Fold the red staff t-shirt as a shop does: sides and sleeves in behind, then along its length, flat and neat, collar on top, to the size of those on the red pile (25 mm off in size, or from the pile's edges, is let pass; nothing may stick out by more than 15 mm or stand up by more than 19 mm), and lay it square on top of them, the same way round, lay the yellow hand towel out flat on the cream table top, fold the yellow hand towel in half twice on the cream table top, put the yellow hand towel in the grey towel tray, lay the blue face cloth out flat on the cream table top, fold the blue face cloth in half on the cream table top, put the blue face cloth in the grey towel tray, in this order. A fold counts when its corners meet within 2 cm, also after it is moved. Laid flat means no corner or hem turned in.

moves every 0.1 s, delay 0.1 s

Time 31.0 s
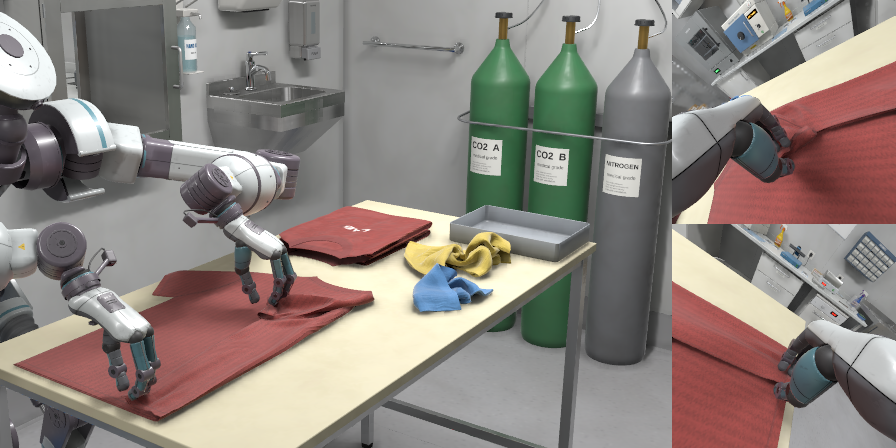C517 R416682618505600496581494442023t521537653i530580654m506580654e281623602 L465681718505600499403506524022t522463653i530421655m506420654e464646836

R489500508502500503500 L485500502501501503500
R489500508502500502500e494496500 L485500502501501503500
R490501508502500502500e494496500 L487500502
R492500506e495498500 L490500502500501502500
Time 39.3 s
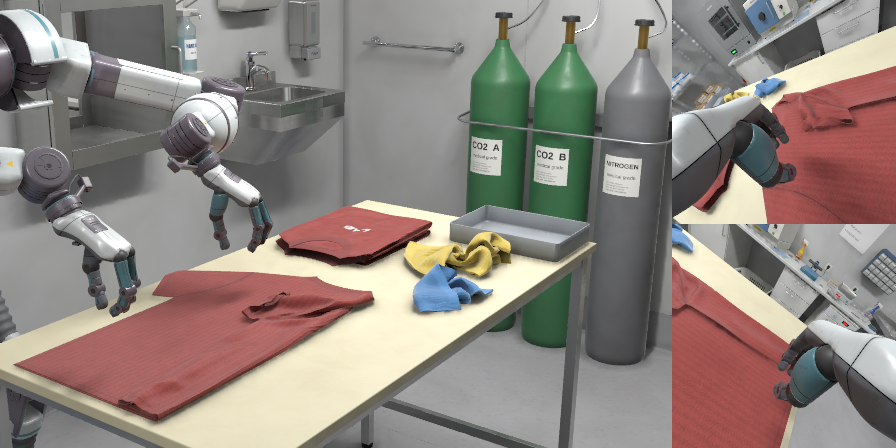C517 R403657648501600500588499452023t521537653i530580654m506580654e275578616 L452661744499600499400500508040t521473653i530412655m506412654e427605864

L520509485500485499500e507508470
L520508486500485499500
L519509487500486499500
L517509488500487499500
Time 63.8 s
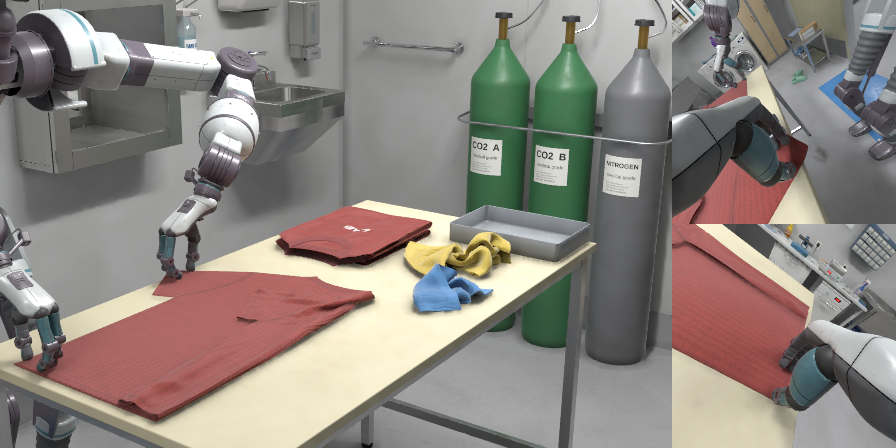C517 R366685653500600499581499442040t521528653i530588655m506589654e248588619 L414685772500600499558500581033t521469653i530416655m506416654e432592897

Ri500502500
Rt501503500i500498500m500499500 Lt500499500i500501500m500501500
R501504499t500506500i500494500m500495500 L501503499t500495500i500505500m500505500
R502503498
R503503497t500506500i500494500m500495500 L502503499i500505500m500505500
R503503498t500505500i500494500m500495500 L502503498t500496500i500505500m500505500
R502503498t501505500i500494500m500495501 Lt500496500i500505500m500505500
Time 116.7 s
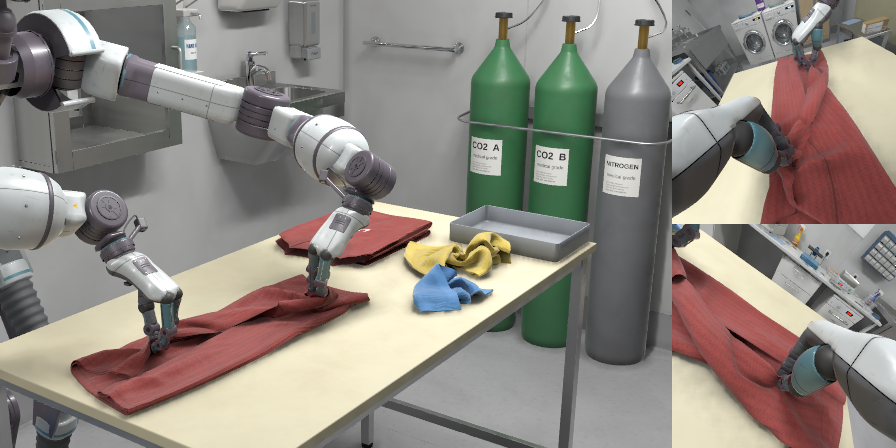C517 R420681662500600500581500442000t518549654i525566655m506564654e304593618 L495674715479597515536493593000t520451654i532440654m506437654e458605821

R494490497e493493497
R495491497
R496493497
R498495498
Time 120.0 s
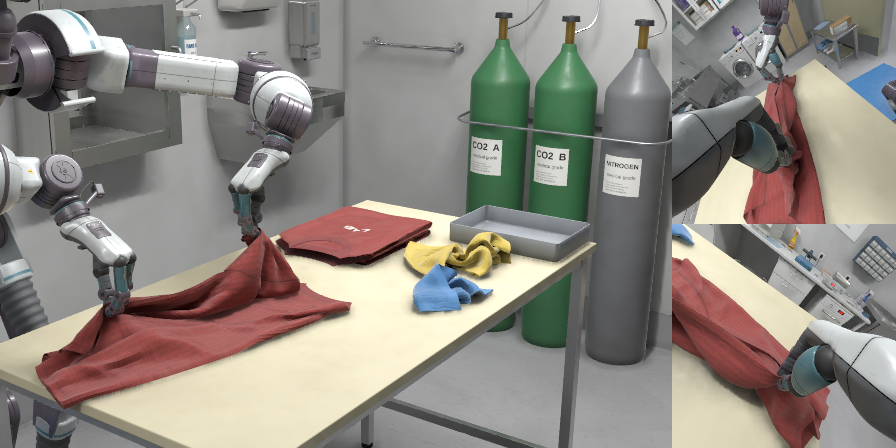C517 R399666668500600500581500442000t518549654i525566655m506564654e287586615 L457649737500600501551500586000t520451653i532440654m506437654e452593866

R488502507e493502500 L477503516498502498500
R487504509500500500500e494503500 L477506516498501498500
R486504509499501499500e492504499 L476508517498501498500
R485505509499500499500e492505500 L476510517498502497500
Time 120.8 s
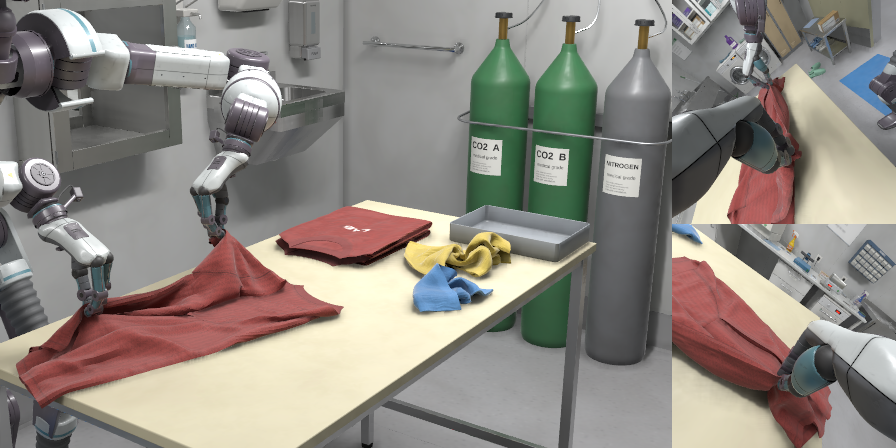C517 R387669674503600498581496442000t518549654i525566655m506564654e280589615 L437656751509599495554500584000t520451653i532440654m506437654e443589884

R489506506499500499500 L484513511498502498500
R490507506 L486515511498502497500
R491509506499500499500 L487516510498501497500
R492510505 L487518509498501497500
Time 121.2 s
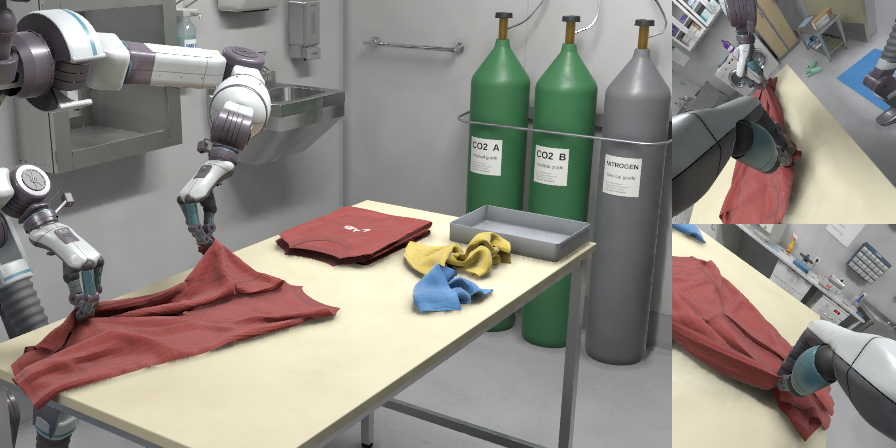C517 R382672677505600497581494442000t518549654i525566655m506564654e278591615 L430662756513599491556500583000t520451653i532440654m506437654e438589890

R492511505 L488519509497501497500
R492511505499500499500 L488521508497501497500
R493510505 L489521508498501497500
R494510504 L491519507498501497500
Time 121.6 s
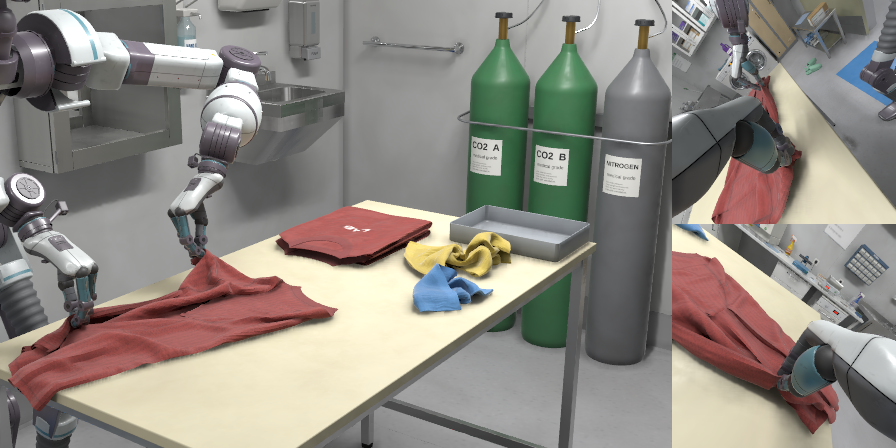C517 R379677679506600495581492442000t518549654i525566655m506564654e276595616 L425671759517598488557500582000t520451653i532440654m506437654e435590894

R495508503500500499500e499503501 L493515506498501497500
R496507502 L494511504
R498504501 L496508502
R499502500 L499504501500500499500
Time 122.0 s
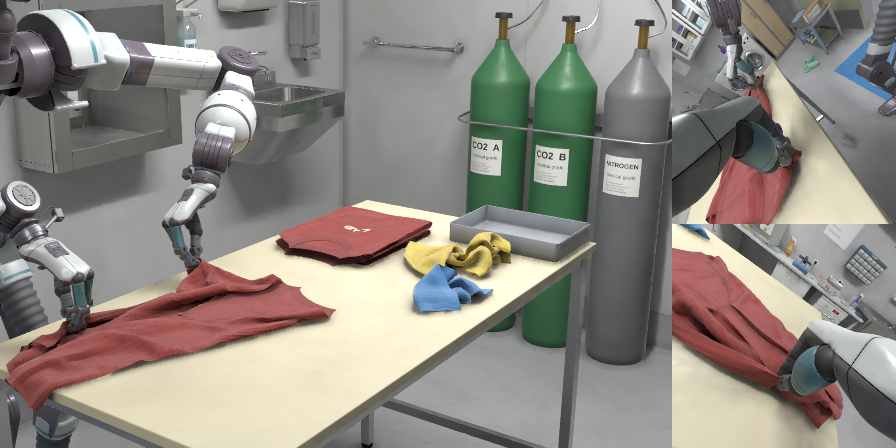C517 R377680680507600495581491442000t518549654i525566655m506564654e276597616 L422677762520597486558500581000t520451653i532440654m506437654e433591896

hold
L500500500
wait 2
Rt506525491i503482493m500495497
Rt505505496i504499498m500507499
Rt503484500i503517499m500515500
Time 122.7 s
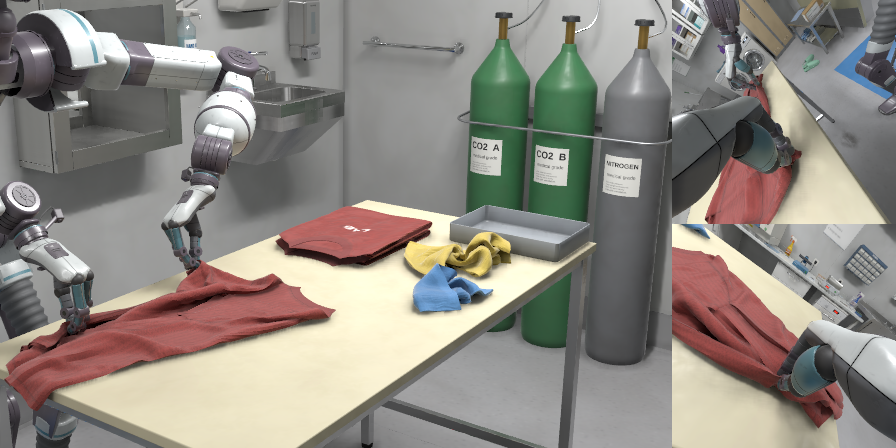C517 R377680680507600495581492442000t518548654i526566655m506565654e275597616 L422678762521597486558500581000t520451653i532440654m506437654e433592896

R500500500500500501500t502478501i502521500m500521501
R500499500t501478501i501521500m500518501
R501498500501500501500t501490500i500509500m500509501
R500498500501500501500t500498499m500503500
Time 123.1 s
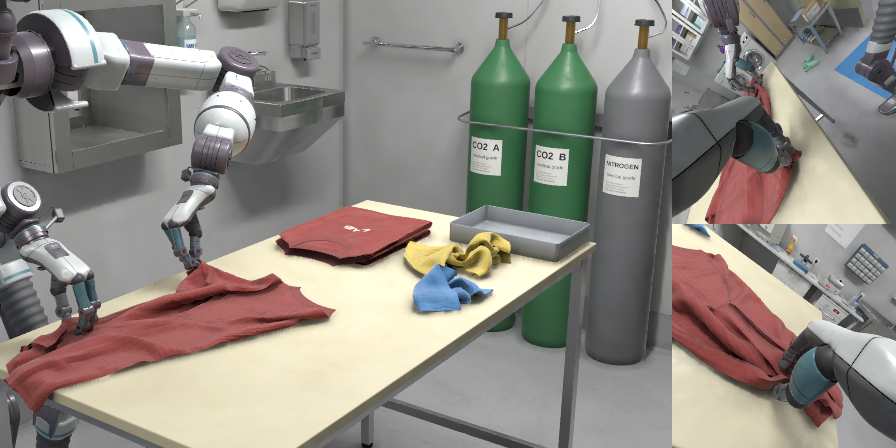C517 R377680680506600495581492442036t521529654i530586655m506585654e276597616 L422678762521597486558500581000t520451653i532440654m506437654e433592896

R500498500501500501500
R500495499501500502500
R501489497501500502500
R502481494502500502500
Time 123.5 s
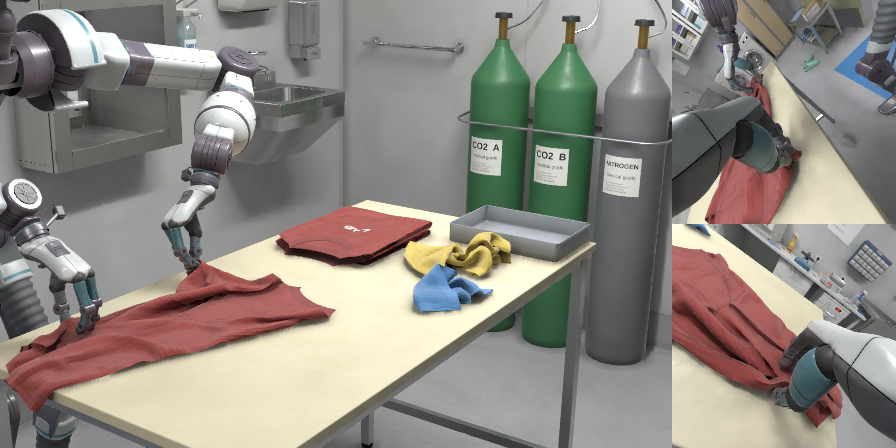C517 R377679680504600497581495442040t521528653i529589655m506588655e276596616 L422678762521597486558500581000t520451653i532440654m506437654e433592896

R502475491502500502500e493480497
R501473489501500502500
R501476489501500502500
R502481487
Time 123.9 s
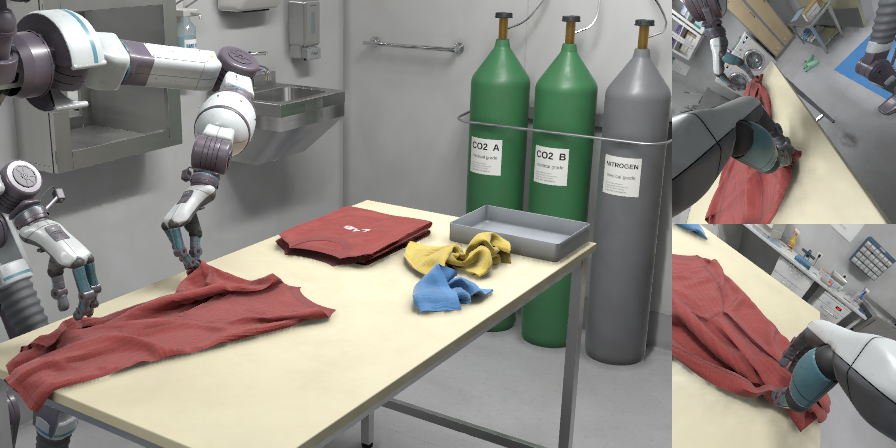C517 R377669677501600499581498442040t521528653i529589655m506588655e273589615 L422678762521597486558500581000t520451653i532440654m506437654e433591896

R502486484500501501500
R500489481500502500500
R500490478500504500500
R500490475500505500500
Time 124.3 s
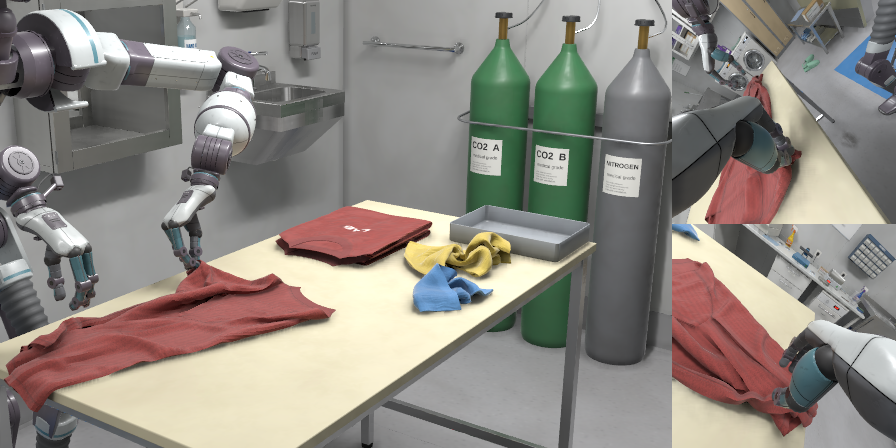C517 R378662670500600500580500440040t521528653i529589655m506588655e267584615 L422678762521597486558500581000t520451653i532440654m506437654e433592896

R500491474500505500500e486490501
R499492473500505500500e485489501
R499493474500505500500
R499495477500505500500
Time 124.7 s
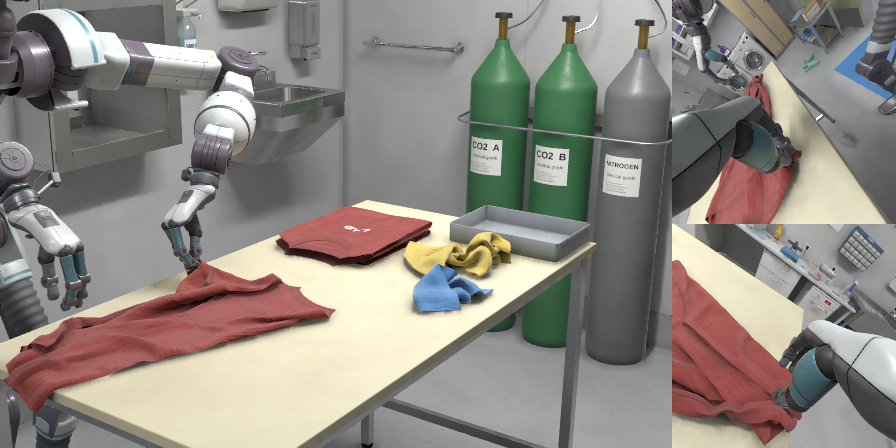C517 R378658659500600500576500435040t521528653i529589655m506588655e261580616 L422678762521597485558500581000t520451653i532440654m506437654e433591896

R500495479500505500500
R500496484500504500500
R500498489499503500500
R500499494
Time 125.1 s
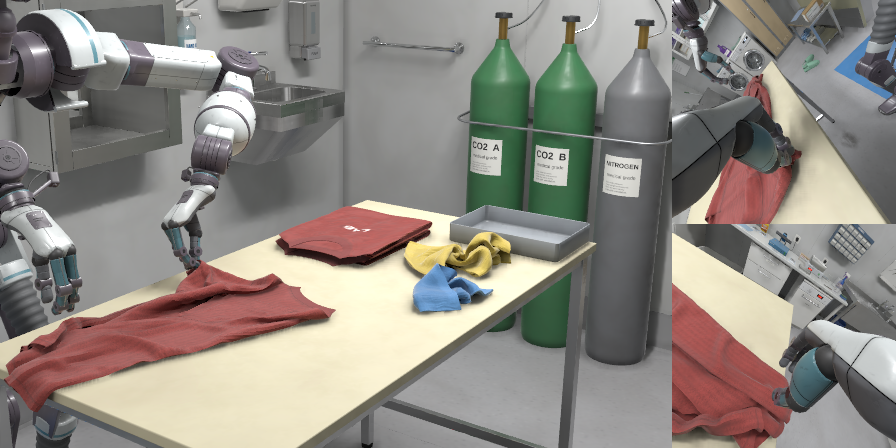C517 R378656650500600500571500429040t521528653i529589655m506588655e257579616 L422678762521597486558500581000t520451653i532440654m506437654e433591896

hold
hold
hold
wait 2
Rt500504500i500496500m500496500 Lt504476490i496514493m501507496
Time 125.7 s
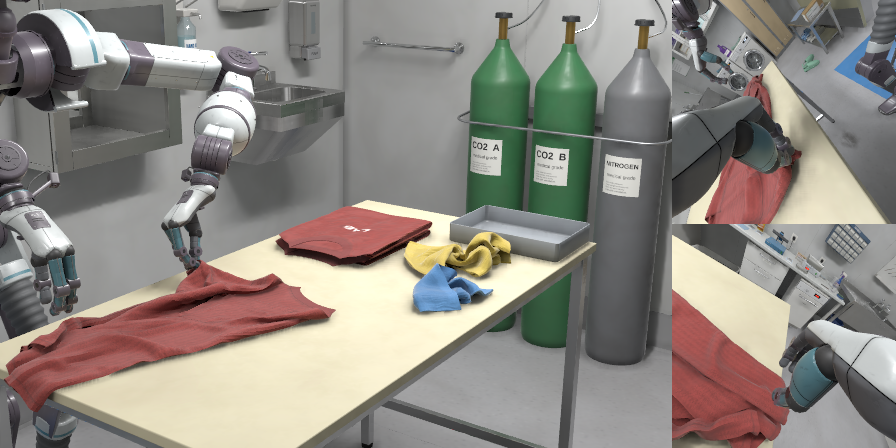C517 R378656649500600499570500429040t521528653i529589655m506588655e257579616 L422678762521597486558500581000t520451653i532440654m506437654e433591896

Ri500497500m500499500 L500501500t503492496i498500499m500496499
R500501499t501512498i500492498m500496499 L500502500500500501500t502511500i499485501m500488500
Rt500501500i500498500m500498500 L499502500t503518500i502479500m500482500
R501502499t500503499i500497499m500498499 L499502500501500502500t503519501i500480500m500484501
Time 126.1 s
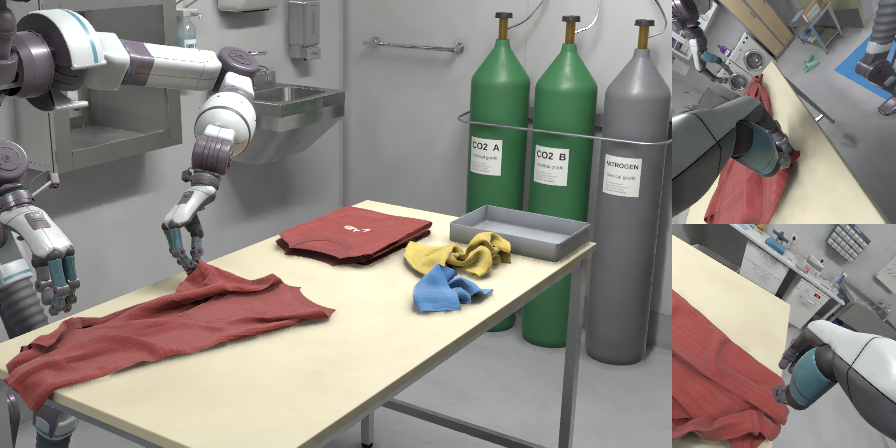C517 R378656648500600499570500429028t522535652i529582654m506585654e257579616 L422678762520597486558500581005t520455652i530430655m506428654e433592896

R501502499500501500500t501509498i500493499m500496499 L499502500t501510500i500489499
R501503498t500497501i500502501m500500501 L500502500501500502500i500497500
R502503498m500501501 L501500500502500502500
R502503498 L502494499502499503500t499500500
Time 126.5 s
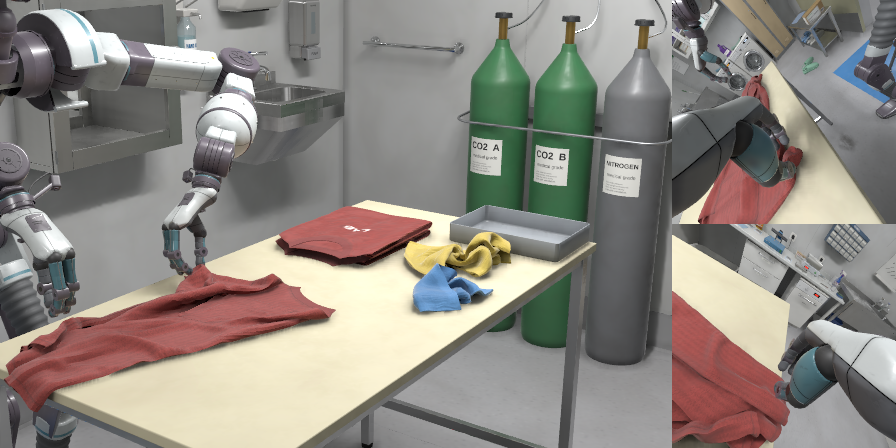C517 R378657648500600499569500428025t522537652i529581654m506583654e258580616 L422679762517598487558500581033t522469653i530415655m506415655e434592896

R502503497500501500500 L505486499503498505500
R501503497 L508476498504497506500
R502503497 L511469496505495507500
R502504497 L513466494505494508500
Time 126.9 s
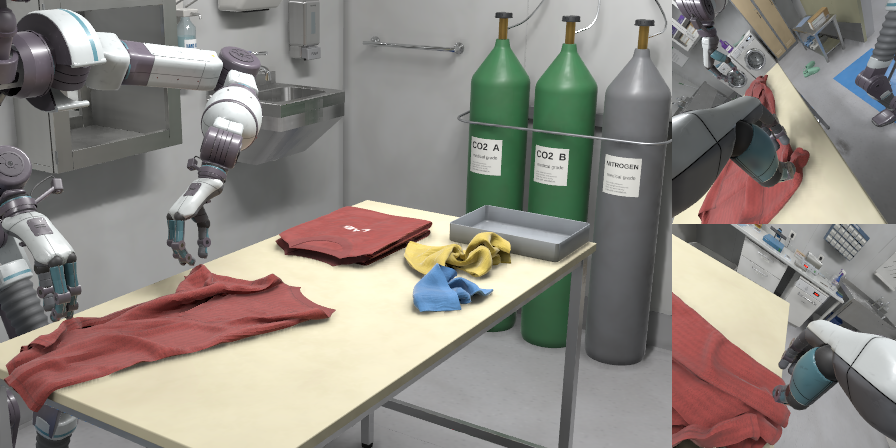C517 R379659647500600499569500427032t521532653i529584655m506584655e258580616 L424671761510599492555501583033t521469653i530415655m506415655e435591895

R502504497500501500500 L515467493505493507500e508490492
R502504497 L516474492504492506500e507493493
R502504496500501500500 L516482490503492504500e507498491
R503505497 L516492489501492502500
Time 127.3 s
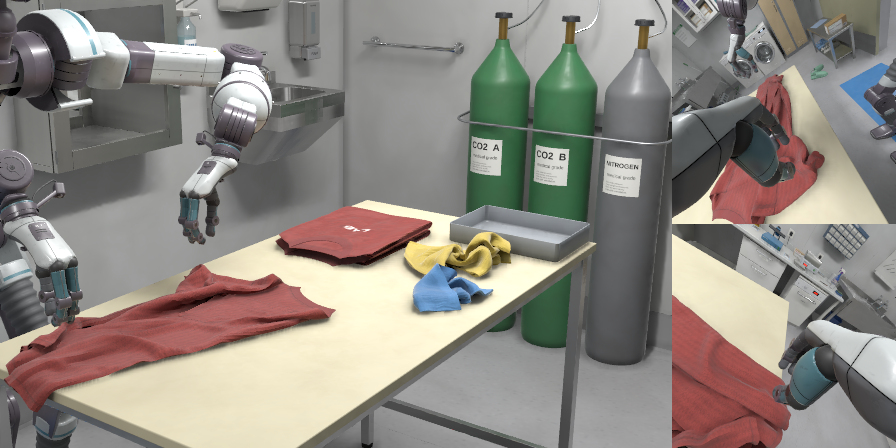C517 R380660645500600500568500427032t521532653i529584655m506584655e259581616 L430659759501600499546500589033t521469653i530415655m506415655e437588892

R503505497500501499500 L518497487500491501500
R503505496 L521500484500489500500
R502505496500501500500 L525500481500488500500
R502505497 L528500478499487500500
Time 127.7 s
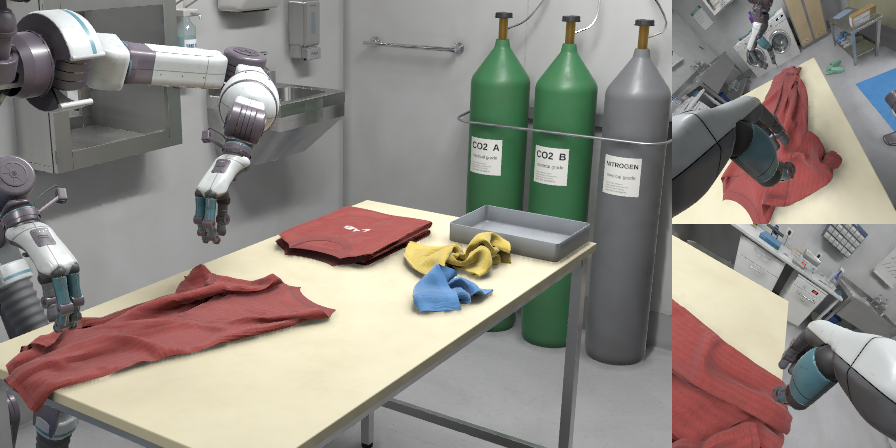C517 R381663644500600500567499426032t521532653i529584655m506584655e260582616 L438657752499600500532500595033t521469653i530415655m506415655e440589888

R502504496500501500500 L531501476499486499500
R502504496 L532501475500485499500e511504480
R503504496500501500500 L533500474500485499500e512503478
R503505497 L533500473500485499500e512504477
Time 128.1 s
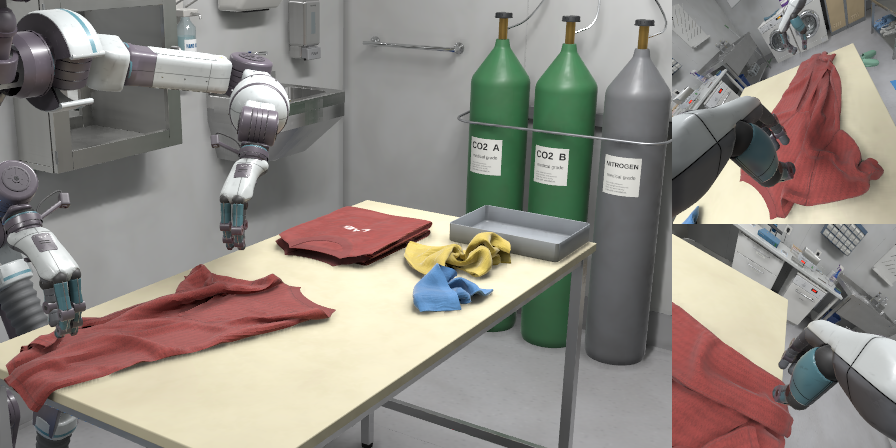C517 R382664642500600500566500425032t521532653i529584655m506584655e261582616 L452657742499600500511500599033t521469653i530415655m506415655e445592880

R502505497500501500500 L532501473500485499500
R502504496 L532499473500485499500
R502504497 L531500475500486499500
R502504497500501500500 L528500477500487498500
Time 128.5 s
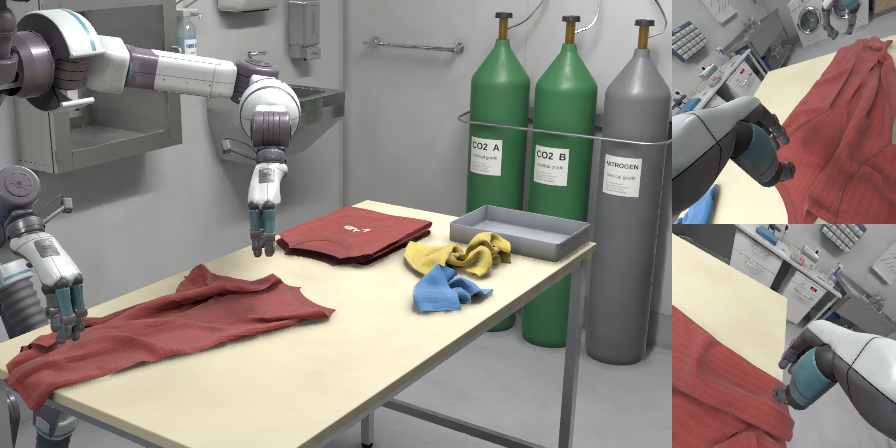C517 R383667641500600500565500424032t521532653i529584655m506584655e262583616 L466657730498600500489500599033t521469653i530415655m506415655e450594870

R502504497 L525501478500488498500
R502503498e503498499 L523503479500488499500e507503480
R502503498 L522505479500488499500
R502503498500501500500 L521509478500489499500
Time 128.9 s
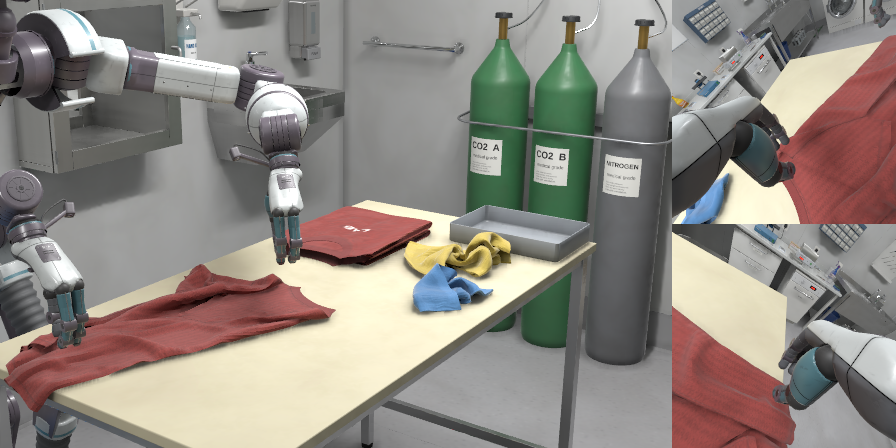C517 R384668640500600500564500424032t521532653i529584655m506584655e263583616 L477658721499600500470499596033t521469653i530415655m506415655e453596860

R501504498 L520514477500489499500
R501502497 L520516477499489499500
R501502498 L518517478499490499500
R500502499 L515517481500491499500e503509477
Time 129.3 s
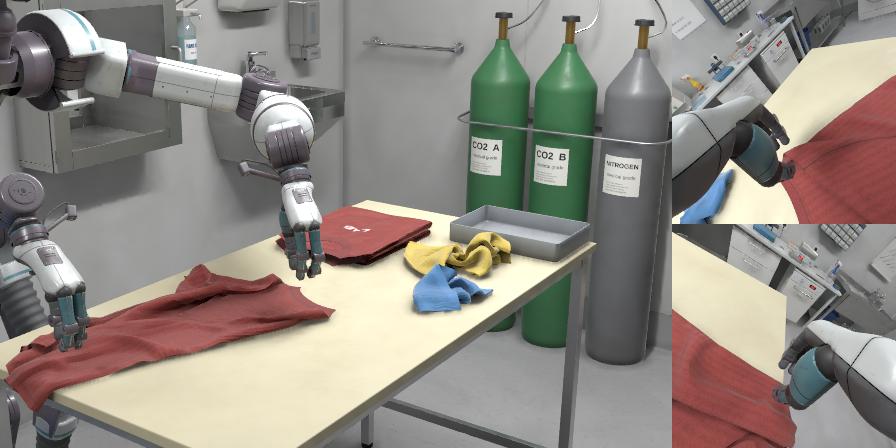C517 R385669639500600500564500423032t521532653i529584655m506584655e264583615 L486664711498600500455500589033t521469653i530415655m506415655e456601849

R500501499 L512515483500492498500e503506480
R500501499 L509511488500494498500e501506485
L505507493500496499500
L503503497
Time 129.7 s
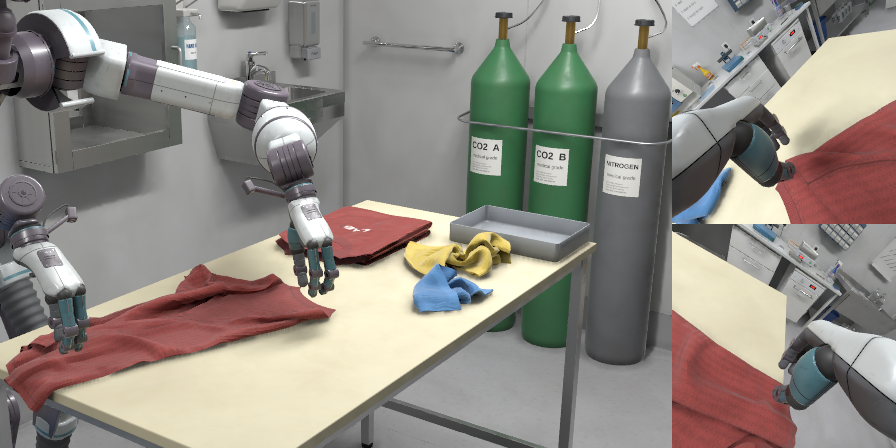C517 R385670638500600500564500423032t521532653i529584655m506584655e265584615 L491669705499600500446500584033t521469653i530415655m506415655e457604840

hold
L500500500
hold
L499501500
R500504500 L499504500
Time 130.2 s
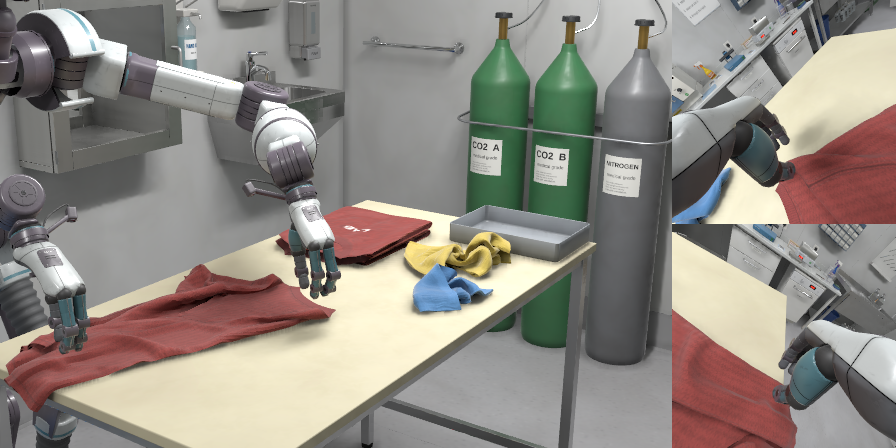C517 R385670638500600500564500423032t521532653i529584655m506584655e265584615 L491670704500600500445500584033t521469653i530415655m506415655e457605839

R500508500 L498507500
R500511501500501500500 L497510501
R500513501 L496513501500501500500
R499515501 L496514501
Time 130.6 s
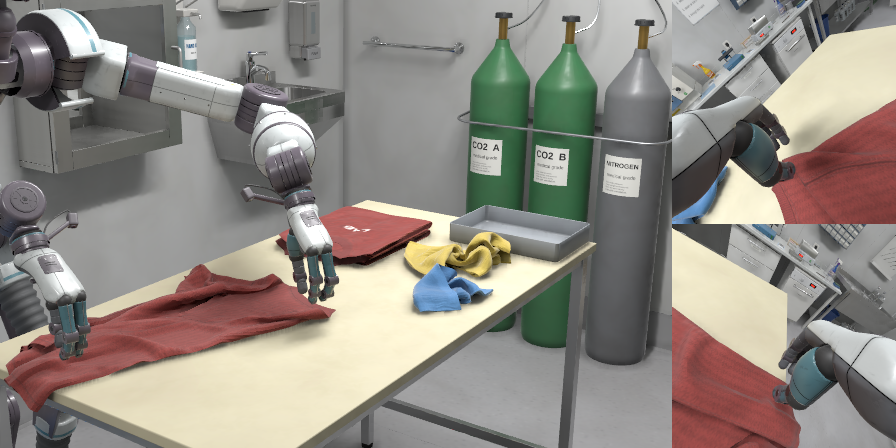C517 R385673639500600500563500422032t521532653i529584655m506584655e265585616 L490673704500600500445500584033t521469653i530415655m506415655e456606839

R499515501 L496514500
R500514501500500499500 L496514500
R500514501e503503500 L496514500500501500500
R500512501 L497511501
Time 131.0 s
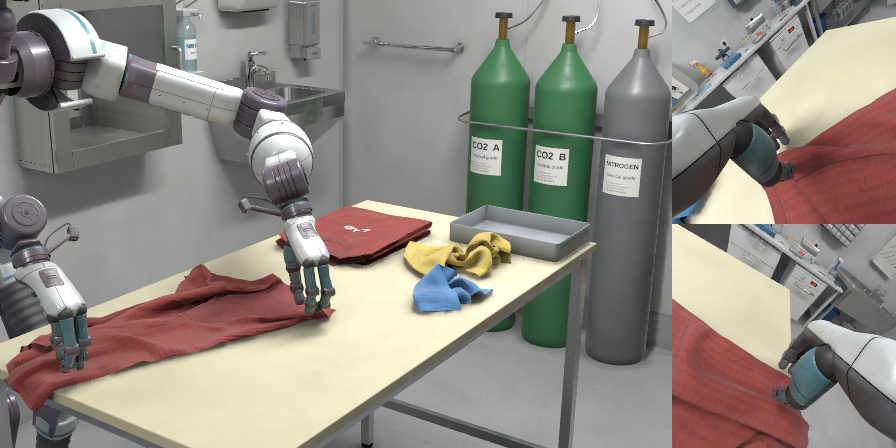C517 R384680639500600500563500422032t521532653i529584655m506584655e266588616 L489680705500600500446500584033t521469653i530415655m506415655e455609839

R500508501 L498508501
R499506501 L498505500
hold
L500500500
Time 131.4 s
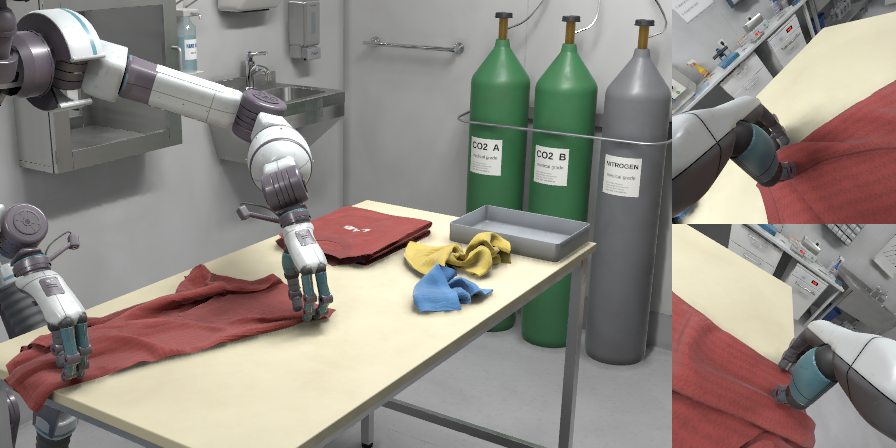C517 R384683639500600500563500422032t521532653i529584655m506584655e267589616 L488683705500600500447500585033t521469653i530415655m506415655e455611839

hold
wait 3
R500501500 L500501500
R500502500 L500503500
R500503500 L500504500
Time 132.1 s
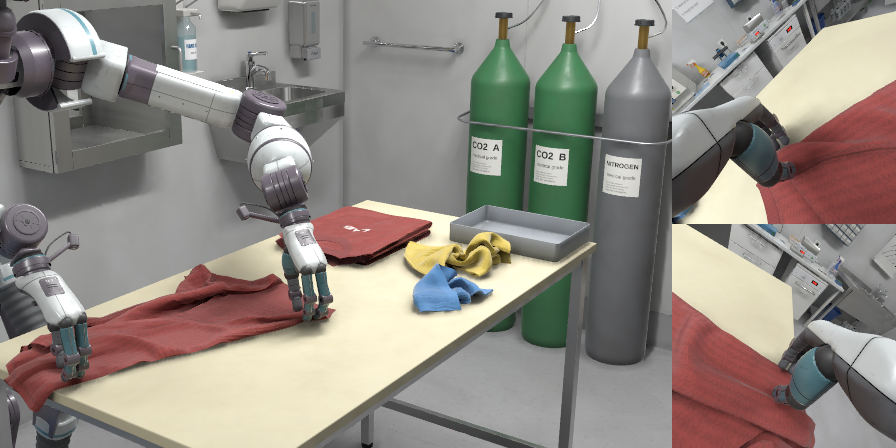C517 R384683639500600500563500422032t521532653i529584655m506584655e267589616 L488683705500600500447500585033t521469653i530415655m506415655e455611839

R500503500 L500503500
R500503500 L500503500
R500503500 L500503500
R500503500 L500504500
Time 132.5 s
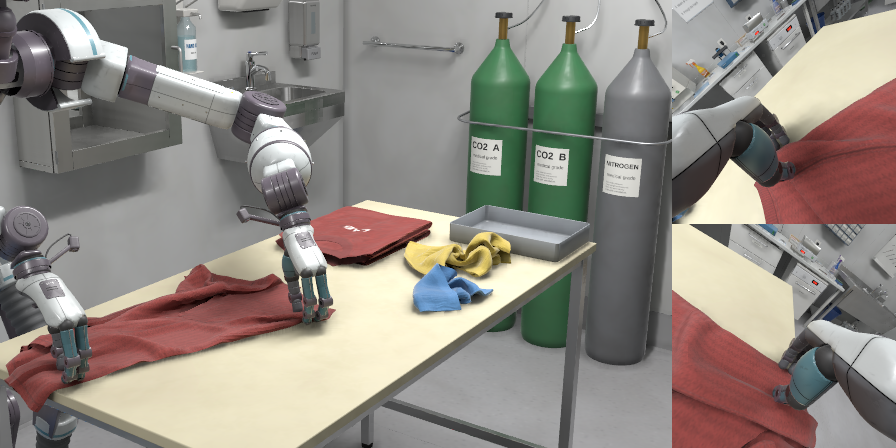C517 R384685639500600500563500422032t521532653i529584655m506584655e268590616 L488684705500600500447500585033t521469653i530415655m506415655e454612839

R500503500 L500504500
R500503500 L500504500t500499501
hold
Lt501500501
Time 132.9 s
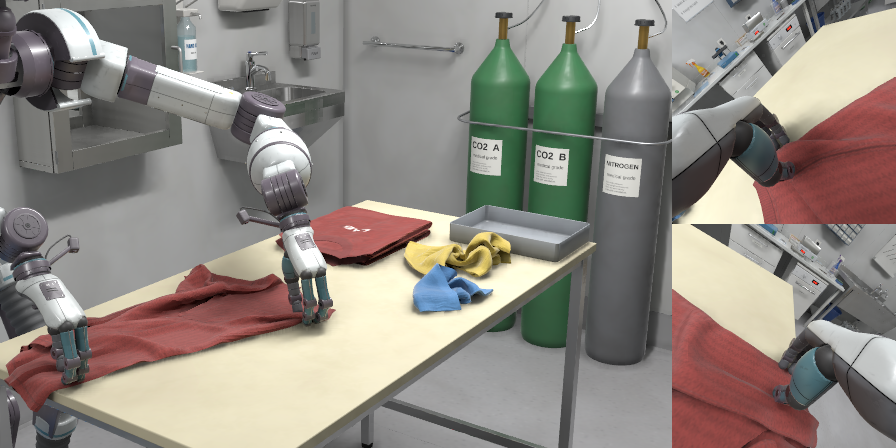C517 R384685639500600500563500422032t521532653i529584655m506584655e268590616 L488685705500600500447500585032t521468653i530415655m506415655e454612839

R501503499
hold
R500503500500500500500
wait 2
Rt500502500i500497500m500498500 Lt501498500i500502500m500502500
Rt500506500i500493500m500495500 L500504500t500494500i500506500m500506500
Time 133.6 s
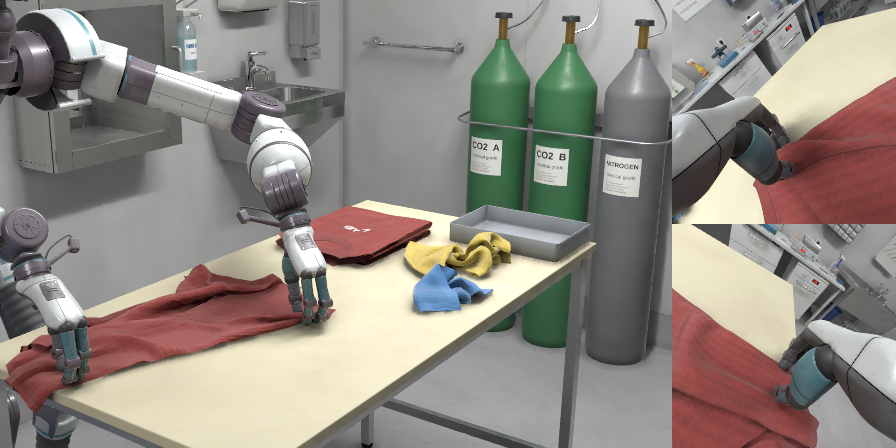C517 R384685639500600500563500422032t521532653i529584655m506584655e268590616 L488685705500600500447500585032t521468654i530415655m506415655e454612839

R500503500m500495500 L500504501
R499503500i500493500m500495500 L500504501t501494500i500506500m500506500
R499503500t501504500i500493500m500495500 L500504501t501494500i500506500m500506500
R499504500t501504500i500493499m500495500 L500504501t500494500i500506500m500506500
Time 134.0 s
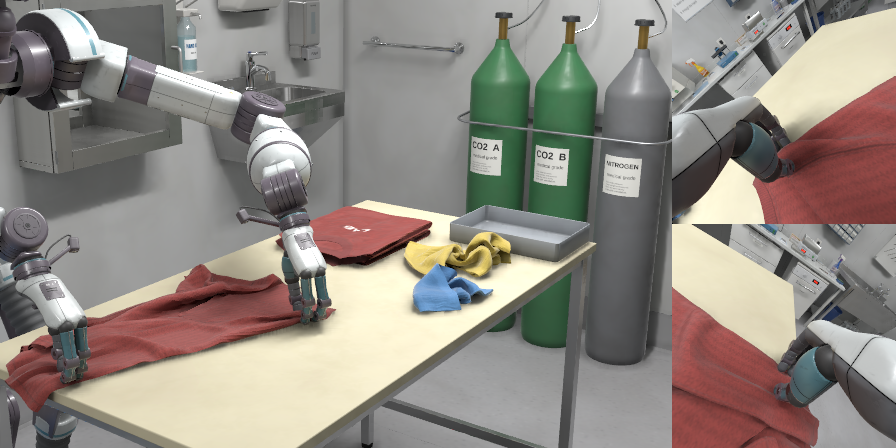C517 R384685640500600500563500422021t521536653i529577655m506579655e268590616 L487685705500600500447500585022t521464654i530422655m506421655e454612839

R499504501t500505500i500492499m500495500 L500504501t500493499i500506499m500506499
Rt500505500i500493500m500495500 L500504501t500493499i500506499m500506499
R500503500t500505500m500494500 L500504501t500493499i500506500m500506500
R499503500t501506500i500493500m500494500 L500504501t501499499m500505500
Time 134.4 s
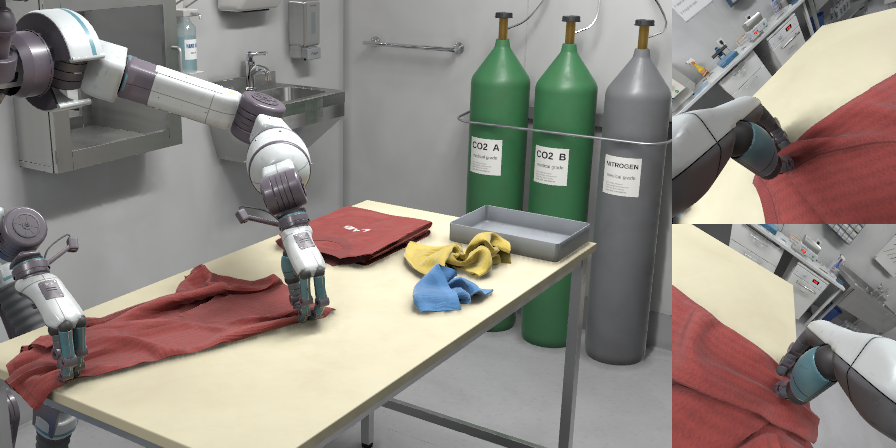C517 R384685640500600500563500422011t521540653i529569655m506573655e267590616 L487685706500600500447500585009t521459654i530429654m506429654e454612840

Rt501507500i500492499m500494500 L500504501i500506500m500506500
R499504501t501507499m500494499 L500504501i500507499m500507499
R499503501t500502499m500493499 L499504502t500499500i500508499m500507499
Rt501508498i500494498m500497499 Lt501493499i500506498m501503498
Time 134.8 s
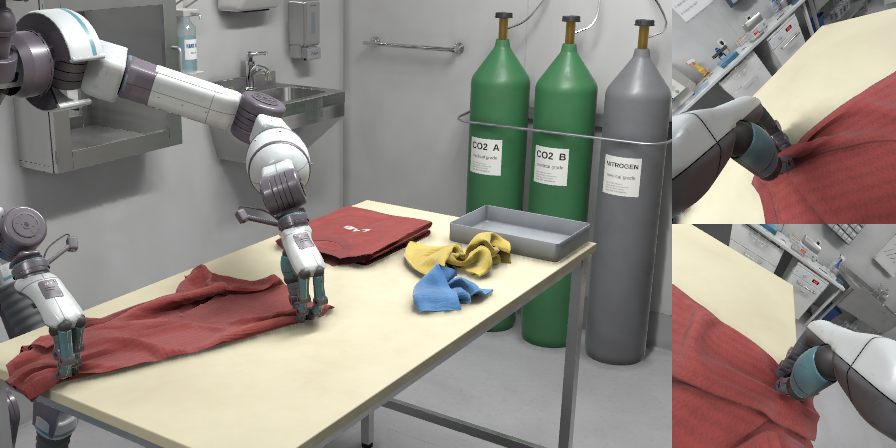C517 R383685641500600500563500422000t521544654i530563655m506566655e267590616 L487685706500600500447500585006t521460653i530433656m505434655e454612840

Rt502518494i499488495m501496497 L500504501t502482495i499512495m501505497
Rt503528490i499482493m501494496 Lt503471490i498517492m501509495
Rt504531489i499481492m501493496 Lt503469489i498518492m501510495
Rt504530489
